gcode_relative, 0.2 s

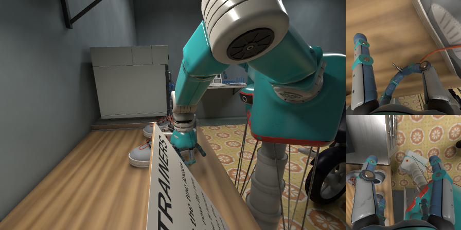R 306 -200 274, 0 2 -100, -94 34 1, 126, tips 0 -73 123, 73 0 123, 0 73 123, -73 0 123. L 336 336 36, 0 1 -100, 79 -61 -1, 0, tips 0 6 111, 89 0 114, 0 -7 111, -88 0 115. Base. Camera 207 803 364, 31 -90 -30, -95 -32 -3

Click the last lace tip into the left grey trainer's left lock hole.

T2 G91 G1 X0.9 Y-0.1 Z1.8
T2 M100 (thumb) 0.0 -1.1 -0.8
T2 M100 (middle) 0.0 1.0 -0.9
T2 M100 (ring) 1.2 0.0 0.4
